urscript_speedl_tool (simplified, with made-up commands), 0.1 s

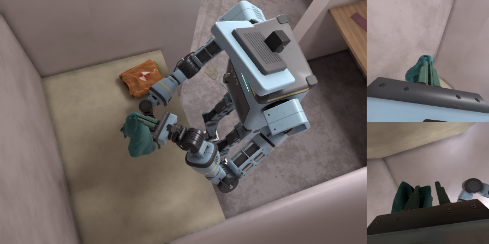R 19 1513 448, 23 3 -97, 97 -1 22, 37. L -38 1110 437, -91 9 40, 40 0 92, 3. Base. Camera 1670, 10 93 36, 99 -11 0

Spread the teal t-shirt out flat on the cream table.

right: speedl(in_tool([0.000, 0.000, 0.000, 0.00, 0.00, 0.00]), a=5)
right: rq_move(170)
left: speedl(in_tool([0.000, 0.000, 0.000, 0.00, 0.00, 0.00]), a=5)
left: rq_move(245)
set_base([0.000, 0.000, 0.00])
